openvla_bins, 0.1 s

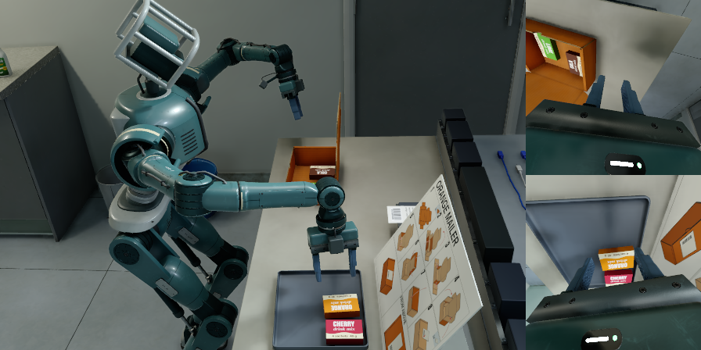R 172 233 1347, 11 92 36, 99 -14 5, 71. L 120 -204 1923, 29 92 24, 23 -32 92, 30. Base. Camera 1001, -9 -84 -53

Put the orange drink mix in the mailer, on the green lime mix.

129 135 119 129 135 132 165 128 128 128 128 128 128 71 128 128 128
